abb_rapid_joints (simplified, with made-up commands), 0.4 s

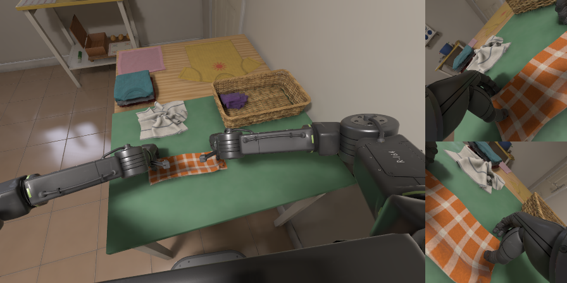R joints 63 34 -99 105 23 -64 84, 490 -72 813, -1 0 -100, 99 13 -1, 40, tips 13 13 104, 17 66 106, 3 66 106, -11 66 102, -23 68 92. L joints 53 46 -88 111 19 -67 80, 478 145 813, -1 0 -100, -100 1 1, 39, tips 13 -14 104, 18 -65 105, 3 -65 105, -10 -66 102, -23 -68 92. Torso joints 752. Base. Head -8 55. Camera 123 -10 1412, 57 -8 -82, -14 -99 0
T_ROB_R: MoveAbsJ [63.2,34.5,-99.2,105.2,23.1,-64.4,83.6], v10, fine, tool0;
T_ROB_R: g_MoveTo 40.0;
T_ROB_R: Set_thumb [12.6,13.0,104.1];
T_ROB_R: Set_index [17.4,65.6,105.5];
T_ROB_R: Set_middle [3.1,65.7,105.5];
T_ROB_R: Set_ring [-10.7,66.1,102.0];
T_ROB_R: Set_little [-23.2,67.5,92.1];
T_ROB_L: MoveAbsJ [52.6,46.0,-87.6,111.4,19.3,-66.9,79.8], v10, fine, tool0;
T_ROB_L: g_MoveTo 39.0;
T_ROB_L: Set_thumb [12.6,-13.7,104.1];
T_ROB_L: Set_index [17.7,-65.4,105.4];
T_ROB_L: Set_middle [3.1,-65.4,105.5];
T_ROB_L: Set_ring [-10.3,-66.0,102.0];
T_ROB_L: Set_little [-23.1,-67.9,91.7];
Set_torso [752.1];
Set_base [0.0,0.0,0.0];
Set_head [-8.0,54.9];

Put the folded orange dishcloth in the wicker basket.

T_ROB_R: MoveAbsJ [63.0,34.3,-99.3,104.7,22.8,-64.1,83.6], v10, fine, tool0;
T_ROB_R: g_MoveTo 29.3;
T_ROB_R: Set_thumb [12.6,18.1,105.1];
T_ROB_R: Set_index [17.4,59.6,105.5];
T_ROB_R: Set_middle [3.2,58.7,105.6];
T_ROB_R: Set_ring [-10.7,61.1,102.0];
T_ROB_R: Set_little [-23.2,63.5,92.1];
T_ROB_L: MoveAbsJ [52.5,45.8,-87.7,111.0,19.1,-66.5,79.9], v10, fine, tool0;
T_ROB_L: g_MoveTo 18.1;
T_ROB_L: Set_thumb [12.5,-18.7,104.3];
T_ROB_L: Set_index [17.7,-60.4,105.4];
T_ROB_L: Set_middle [3.1,-58.5,105.5];
T_ROB_L: Set_ring [-10.3,-61.0,102.0];
T_ROB_L: Set_little [-23.1,-61.9,91.7];
Set_base [0.0,0.1,0.0];
